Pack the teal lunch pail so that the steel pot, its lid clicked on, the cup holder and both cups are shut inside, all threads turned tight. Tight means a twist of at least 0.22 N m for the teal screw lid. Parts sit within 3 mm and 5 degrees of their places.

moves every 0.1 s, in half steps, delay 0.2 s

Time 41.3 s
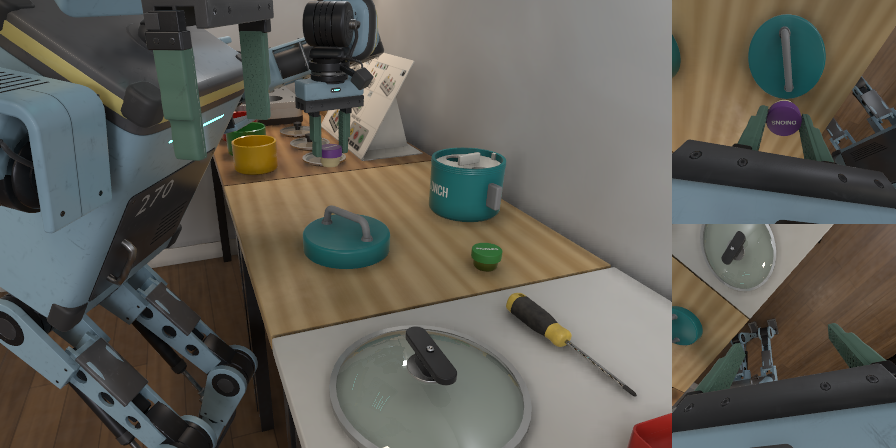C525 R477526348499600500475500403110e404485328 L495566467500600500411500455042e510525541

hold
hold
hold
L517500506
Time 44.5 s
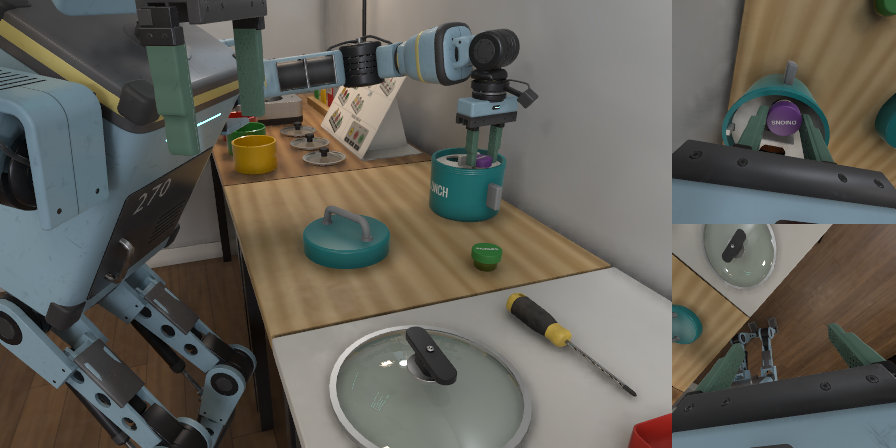C525 R476526349500600500475500403110e403484328 L571579490500600500409500458042e513537538

L500502498500502500500
hold
hold
L500502500500500500518
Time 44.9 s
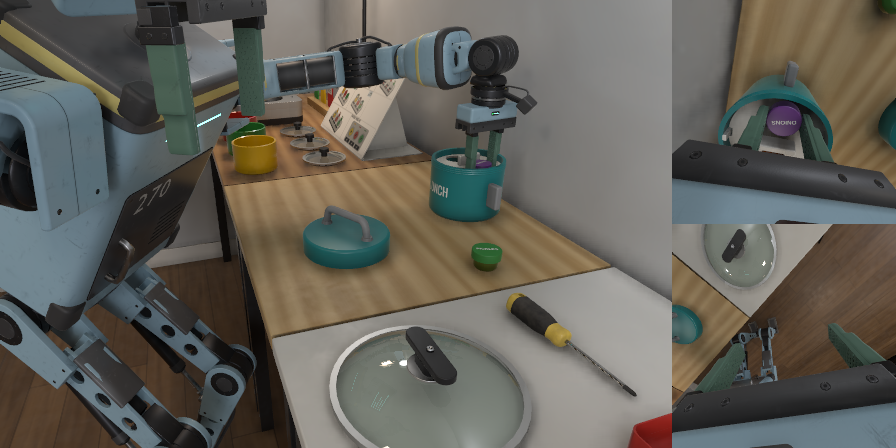C525 R476526349500600500475500403110e403485328 L571582490500600500409500458042e513538538

hold
hold
hold
hold
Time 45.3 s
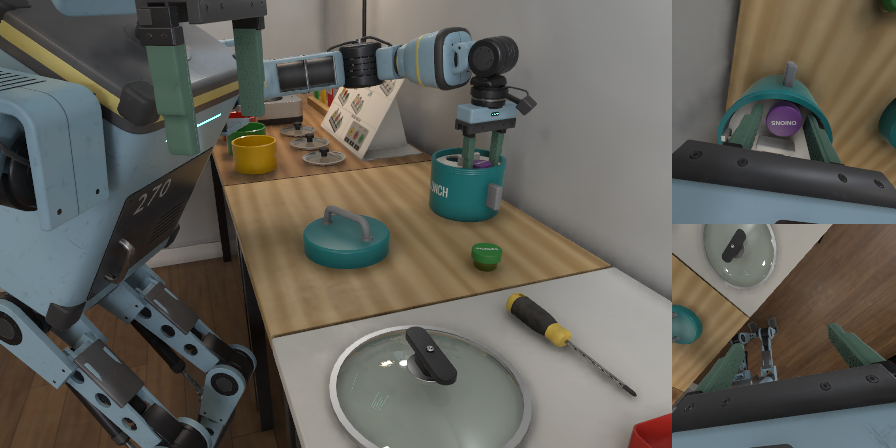C525 R476526349500600500475500403110e403485328 L571582489500600500409500459059e513538538

hold
L502484500
L499470494
L494468462
L488476429500498500500
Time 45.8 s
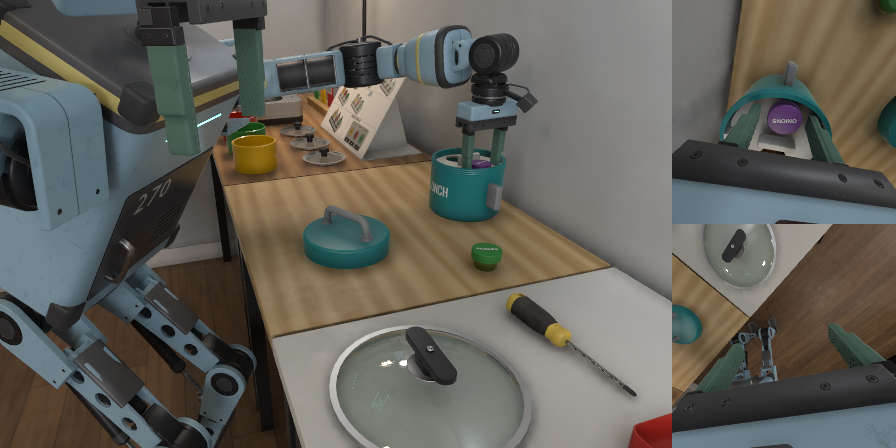C525 R476526349500600500475500403110e403485328 L571581490500600500409500458060e513537538

L485490405
L484504393e516498430
L483516389500498500500e512498426
L483520391
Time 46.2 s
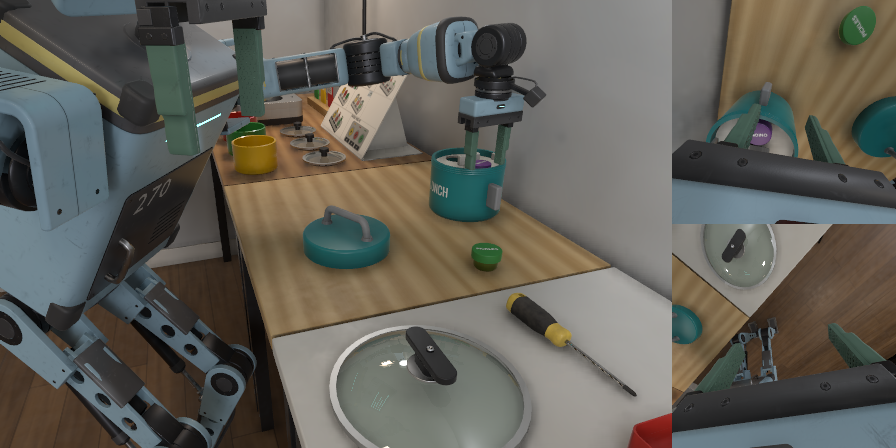C525 R476526349500600500475500403110e403485328 L569576476500600500409500458060e515535529

L482526393500498500500
L482534397
L485544409
L487552427
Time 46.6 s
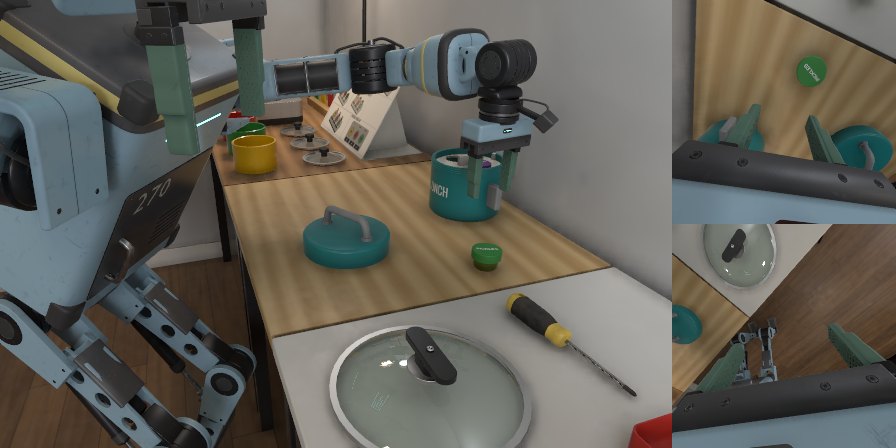C525 R476526349500600500475500403110e403485328 L565581449500600500410500456060e518536511

L493546457
L498536484e497512492
L500520500
hold
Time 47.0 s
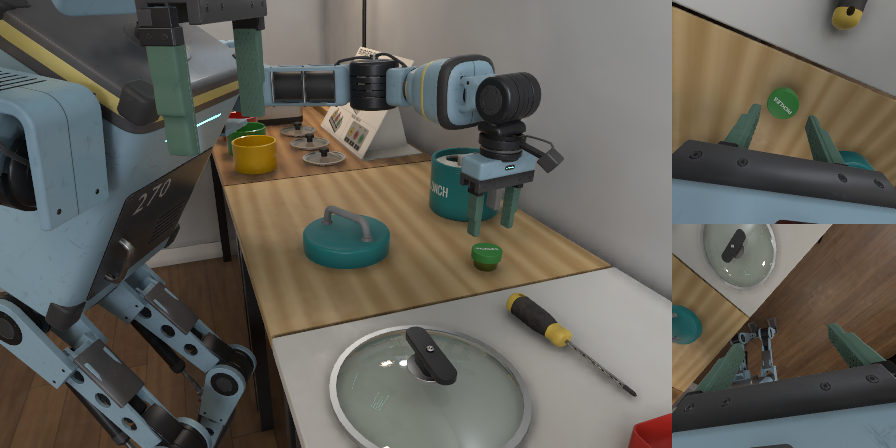C525 R476526349500600500475500403110e403485328 L563591436500600500410500456060e517542497

L500500500
hold
L500502500500498500508
L498510502
L498520504
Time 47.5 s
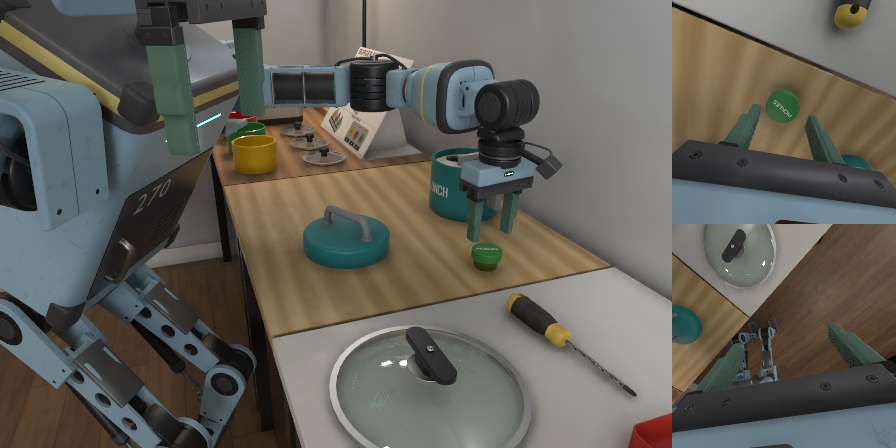C525 R476526349500600500475500403110e403485328 L562593436500600500410500456060e517542497

L498530504
L500534502
L500530500
L500522500
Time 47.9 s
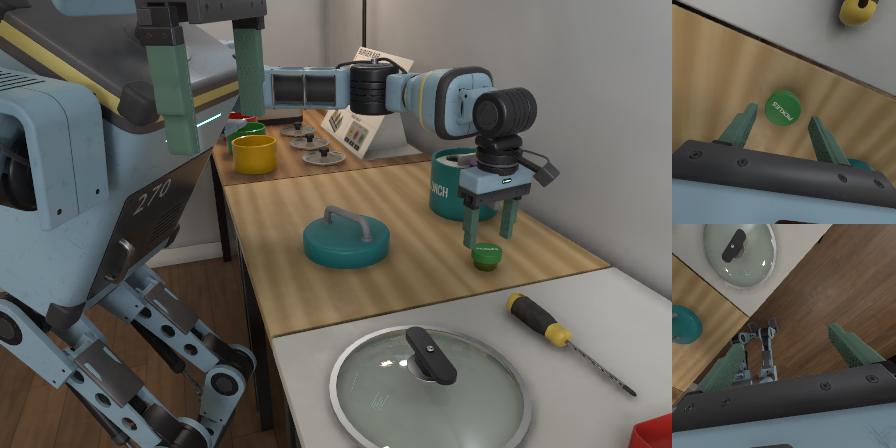C525 R476526349500600500475500403110e403485328 L562597436500600500410500456068e517545498

L500510500
L500502500
hold
hold
